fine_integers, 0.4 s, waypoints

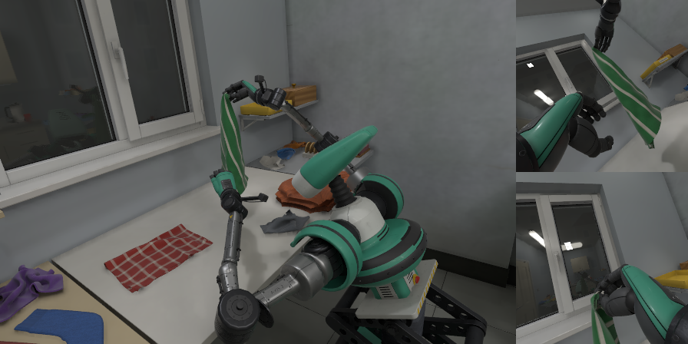R 686 -41 1302, 85 45 -29, 53 -62 58, 0, tips 15 49 121, 23 59 126, 4 50 124, -13 49 121, -28 51 109. L 580 135 1003, 72 -48 -50, -41 29 -86, 38, tips 15 -21 124, 21 -73 125, 4 -74 125, -13 -74 121, -28 -76 109. Base. Camera -211 880 1442, 60 -72 -35, -78 -62 -9
68609,-4128,130194,20562,13199,18160,0,1505,4917,12087,2311,5854,12628,410,5018,12357,-1289,4902,12135,-2784,5091,10937,58011,13451,100336,-11039,21022,-12027,3765,1512,-2070,12414,2092,-7315,12498,401,-7355,12524,-1280,-7421,12135,-2773,-7634,10939,0,0,0

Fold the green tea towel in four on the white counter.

68499,-4452,130163,22253,10915,20378,0,1816,6803,11092,1999,3913,11826,450,4623,12154,-1289,4895,12135,-2777,5087,10938,57997,13460,100349,-11036,21020,-12032,3756,1514,-2061,12412,2096,-7247,12500,399,-7340,12519,-1285,-7492,12135,-2769,-7619,10940,-2,10,-1
